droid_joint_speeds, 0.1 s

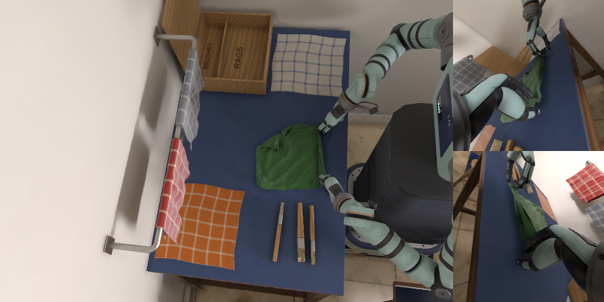R joints 18 38 -42 131 41 -81 39, 367 -94 24, 16 -3 -99, 70 70 9, 18, tips 13 24 105, 18 55 105, 4 55 105. L joints 0 32 -18 127 -147 61 134, 370 120 28, 25 -25 -94, -50 79 -34, 19, tips 13 -23 104, 17 -55 105, 3 -55 106. Torso joints 237. Base. Camera 519 560 1364, 13 -37 -92, -99 -12 -9

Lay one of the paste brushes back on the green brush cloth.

[0.04, 0.04, 0.07, 0.18, 0.17, -0.22, 0.12, 0.77, 0.000, 0.000, 0.000, 0.000, 0.000, 0.000, 0.000, 0.000, 0.000, -0.02, 0.09, 0.11, 0.15, 0.05, 0.11, 0.04, 0.77, 0.000, 0.000, 0.000, 0.000, 0.000, 0.000, 0.000, 0.000, 0.000, 0.000, 0.000, 0.000, 0.00]
